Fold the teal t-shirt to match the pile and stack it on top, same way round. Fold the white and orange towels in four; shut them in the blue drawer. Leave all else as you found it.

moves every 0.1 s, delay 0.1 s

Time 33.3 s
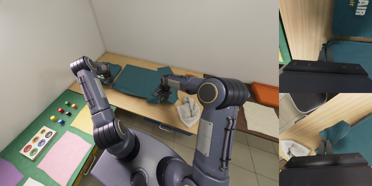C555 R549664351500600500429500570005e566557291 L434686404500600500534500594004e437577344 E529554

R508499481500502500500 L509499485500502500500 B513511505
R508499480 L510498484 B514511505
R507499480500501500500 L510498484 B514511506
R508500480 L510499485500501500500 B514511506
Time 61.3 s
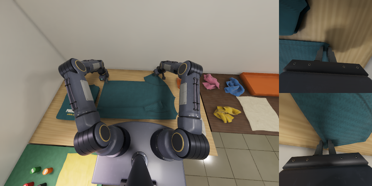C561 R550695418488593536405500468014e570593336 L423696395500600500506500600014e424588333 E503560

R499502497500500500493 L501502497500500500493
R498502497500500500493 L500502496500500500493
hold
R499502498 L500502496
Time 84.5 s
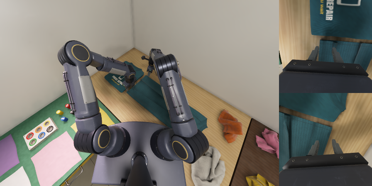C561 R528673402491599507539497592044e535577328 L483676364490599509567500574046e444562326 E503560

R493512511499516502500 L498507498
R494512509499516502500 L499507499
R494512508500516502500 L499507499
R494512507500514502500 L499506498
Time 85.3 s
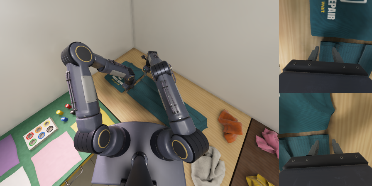C561 R524681409490599509567500574044e532590332 L482681363490599509567500574046e445564328 E503560

hold
hold
R500508498500500501500 L500507498
R499516497499500501500 L499516497501500499500
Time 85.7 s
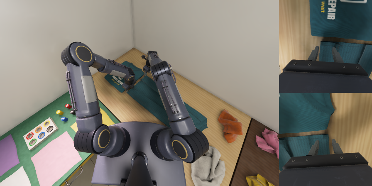C561 R524681409490599509567500574044e532590332 L482681363490599510568500574046e445564328 E503560

R500520497498500501500 L499520497502500498500
R500517497499500502500 L499518497
R500515498499500502500 L500515497502500499500
R500513498 L500513498
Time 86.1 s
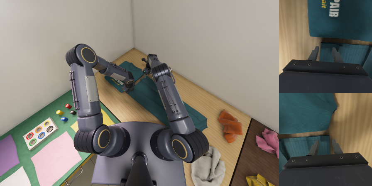C561 R524689408488599507567503574044e534595333 L481689362492599511568497574046e446568330 E503560

R500511498499500501500 L500511499501500499500
R500510498 L500510499
R500509499 L500509499
R500506499 L500507500
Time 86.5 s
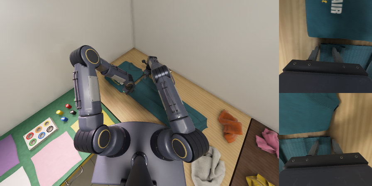C561 R524694408487599506567505574044e535600334 L481694362493599512567496574046e448570332 E503560

R500503499
hold
hold
hold
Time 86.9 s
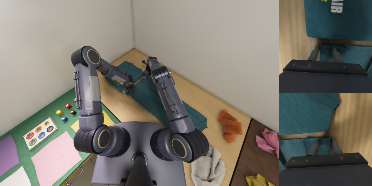C561 R523695408487599506567505574044e535601335 L481695362493599513567495574046e448572333 E503560

R500502498 L500502499500500500497
R500502498500500500496 L501502499500500501494
R499502498
R499502497500500499493 L501502500
L501502500499500500493
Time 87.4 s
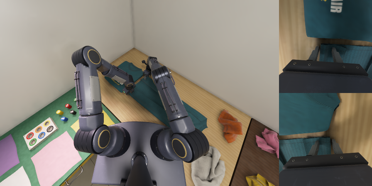C561 R523695408486599506567505574038e535601335 L482695363493599513567495574040e449572333 E503560

R500502498501500500496 L500502499499500500493
R499502497 L500502499
R499502497500500500497 L500502499500500501497
L500502499
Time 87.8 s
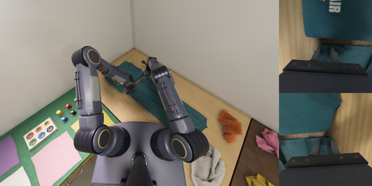C561 R523695408486599506567505574031e534600335 L482695363493599513567495574031e449572333 E503560

R500502498500500499497 L500502499499500501496
R499502497
R499502497501500500496 L500502499499500500497
L501502500
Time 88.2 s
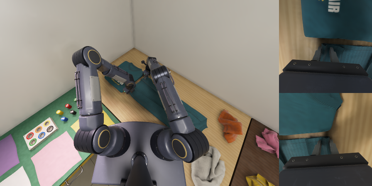C561 R522695407487599506567504574024e534600334 L483695364493599513568495574025e449572333 E503560

R499503497500500500497 L501502500500500501495
L501502500
R499502497500500499496 L500502500499500501497
R499503497 L501502500
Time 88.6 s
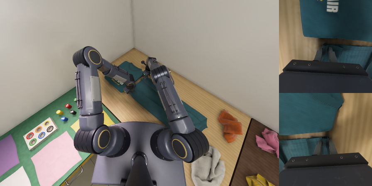C561 R522695407487599506567505574019e533599334 L483695364493599513568495574018e449572333 E503560

R499503497500500500496 L500503500500500500497
R499503496 L501503500
R499503497500500500493 L501502500500500500492
R499503497500500500493 L501503500499500501492
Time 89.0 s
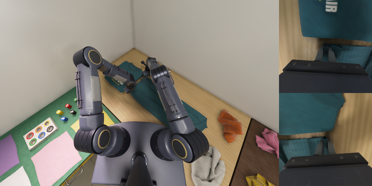C561 R521695406487599506567504574010e533599334 L484695365493599513568495574010e449573334 E503560

R499503497 L500503500
R499503496 L501503500
R499503496 L501503500500500500500
R499503497 L501503500
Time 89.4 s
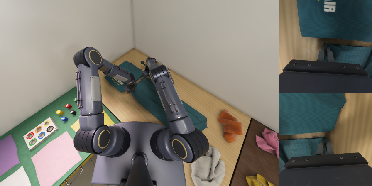C561 R521695406487599506567504574008e532598334 L484695365493599512568496574007e450573334 E503560

R499503497 L501503500
R499503497
hold
hold
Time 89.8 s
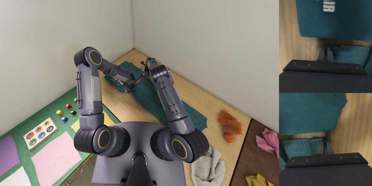C561 R520695406487599507567504574008e532598334 L484695366493599513568496574007e450573334 E503560

hold
R501499497501500500500 L501499498500500501500
R502495496 L502495498500500502500
R503492495502500500500 L504492497500500503500
R504489495503500500500 L505489495500500503500e502496498
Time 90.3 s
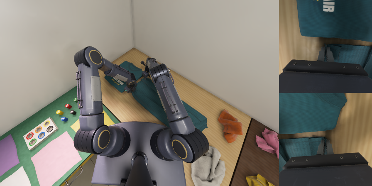C561 R521694404487599507567503574007e532595333 L485694365491599512568497574006e451573333 E503560

R505486494503500500500 L506487494499500503495e502495498
R506486493503501500500 L506486494e504494497
R507485492503500500500 L508485493501500502500e507491496
R509485490502500501500 L509485491502500502500
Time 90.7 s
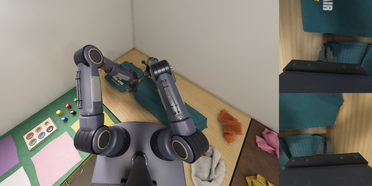C561 R523689402487598512568500574007e531588331 L487689363488599512568500574006e452570332 E503560

R512483489502500502500 L512483489502500503500
R514482487502500502500 L514483487
R516480485502500502500 L516481484502500502500
R517480484501500502500e511476490 L516480483502499502500
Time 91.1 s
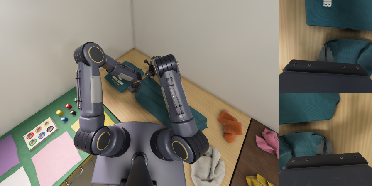C561 R528682398484598515567500574007e534577328 L492682359485598514568500574004e456565329 E503560

R518479483501500502500e512476489 L518479483502500502500
R519479482502500502500 L519479482502500502500
R519479482502500502500 L520479482502500502500
R519479482502500502500 L519479482501500503500
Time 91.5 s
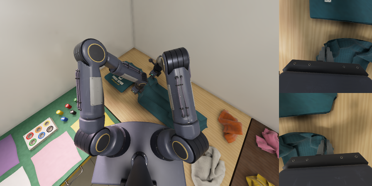C561 R535674391481597517568500574007e540566323 L500673352482597518568499574004e461559325 E503560

R519479483502500502500 L518479483501500503500
R518479483502500502500 L518480483502500502500
R517480483501500502500 L517480483502500502500
R516479484501500502500 L515480484502500502500
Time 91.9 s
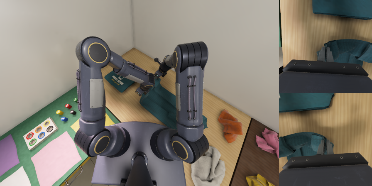C561 R544664384478595520568500574007e549554315 L508664345478595520568500574004e467553319 E503560

R516479485502500502500 L515479485502500502500
R516478485502500502500 L516479485502500503500
R516478484502500502500 L516478484502500503500
R515479485502500502500 L516479485502500502500
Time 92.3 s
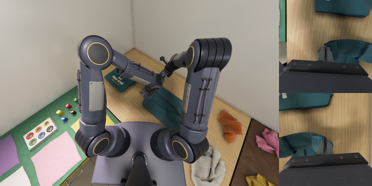C561 R550656378475594523568500574007e555548310 L514657339475594523568500574004e470550315 E503560

R516479485502500502500 L516478485502500502500
R516479485502500502500 L515480485502500503500
R515480485502500503500 L515480485502499503500
R514480485502500503500 L515481485503499502500
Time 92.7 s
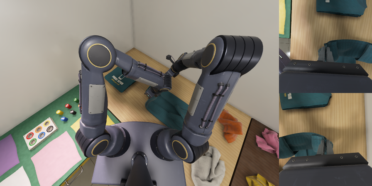C561 R557647372472592526568500574007e563540299 L521647333471592526567501574004e476546309 E503560

R514482485502500502500 L514482485503500502500
R514483486502500502500 L513484486502500502500
R513484487502500502500 L513485486502500502500
R513485487502500502500 L513485487502500502500
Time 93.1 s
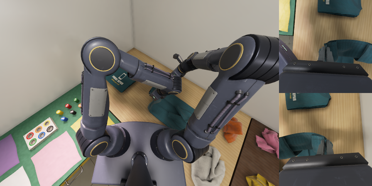C561 R562641367469591528568500574007e568537293 L527641328469591528567500574004e479545306 E503560

R512485487502500502500 L512485487502500502500
R512485487502500502500 L512485488502500502500
R511486488502500502500 L511486488502500503500
R511486488502500502500 L511487488502500502500
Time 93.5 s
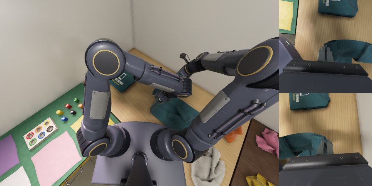C561 R568635362466589531568500574007e573534285 L532635323466589531567500574004e483544303 E503560

R511488488502500502500 L511489488502500502500
R511490488502500502500 L511490488502500502500
R511493489502500502500 L511493489502500502500
R511494489502500502500 L511495488502500502500
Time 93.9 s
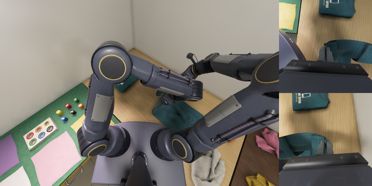C561 R573631358463587534568500574007e577533278 L537630319463587534567500574004e488544299 E503560

R511497489502500502500 L511498488502500502500
R511499488502500502500 L511499488502500502500
R511502488502500502500 L511502489502500502500
R511502488502500502500 L511503489502500502500
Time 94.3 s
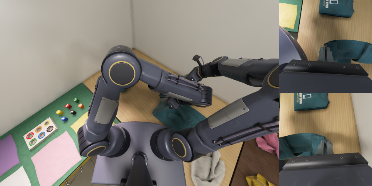C561 R578630353461585536568500574007e580532274 L542630314461585536567500574004e494546297 E503560

R510504488502500502500 L510505489502500503500
R509505489502500502500 L509505489502500502500
R506503493 L505504493502500501500
L502501497501500500500
